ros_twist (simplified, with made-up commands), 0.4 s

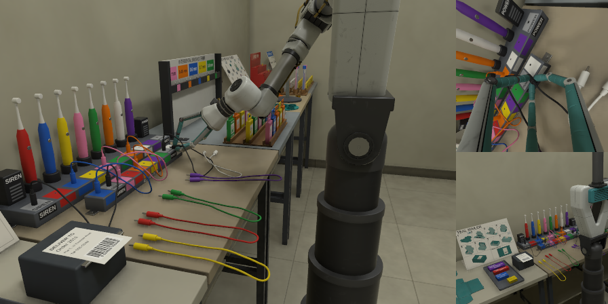R 528 -378 48, 77 -1 -63, -63 0 -77, 10, tips 0 -12 198, 10 6 198, -9 5 198. Base. Camera 45 644 391, 28 -91 -31, -96 -29 -1

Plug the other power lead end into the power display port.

twist: {linear: {x: -0.011, y: -0.004, z: 0.130}, angular: {x: 0.27, y: 0.33, z: -0.31}}
gripper: {position: 0.000}
thumb: {thumb_x: 0.000, thumb_y: 0.000, thumb_z: 0.000}
index: {index_x: 0.000, index_y: 0.000, index_z: 0.000}
middle: {middle_x: 0.000, middle_y: 0.000, middle_z: 0.000}
cmd_vel: {linear: {x: 0.000, y: 0.000}, angular: {z: 0.000}}
